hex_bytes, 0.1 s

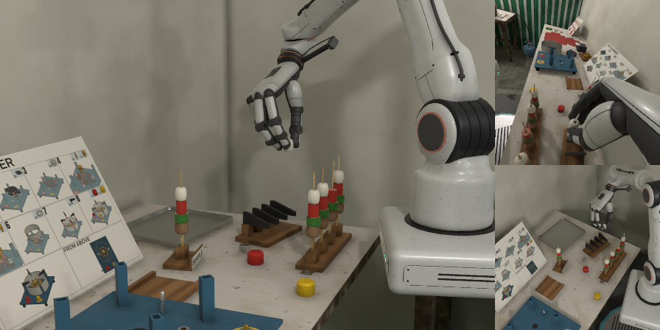R 91 282 1572, 19 95 -24, -77 -1 -64, 16, tips 22 47 177, 34 84 179, 9 84 178, -14 59 86, -30 57 78. Base. Camera 522, 0 21 98, 100 0 0

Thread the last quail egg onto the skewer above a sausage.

8E87E083884980771FFDA800800800800800800800800800800800800800800800800800800
